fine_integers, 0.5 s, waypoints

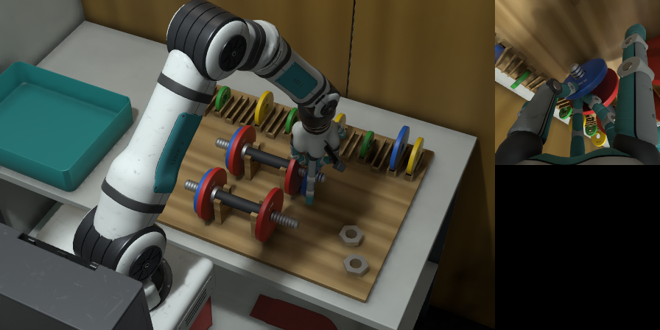R 606 -114 132, 21 8 -97, 0 100 9, 7, tips 0 -12 146, 100 -32 140, 7 10 146, -6 10 146, -89 -29 145. Base. Camera -482 -537 1354, 60 33 -73, 45 -89 -3
60601,-11385,13174,194,29239,1250,727,0,-1154,14572,9967,-3236,14020,658,978,14572,-626,973,14583,-8879,-2872,14481,0,0,0

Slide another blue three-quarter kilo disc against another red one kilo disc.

60610,-10739,13395,246,29248,1801,992,0,1492,12614,9969,-3232,14043,-428,-1146,12971,493,-1213,12882,-8886,-2884,14473,-16,17,0
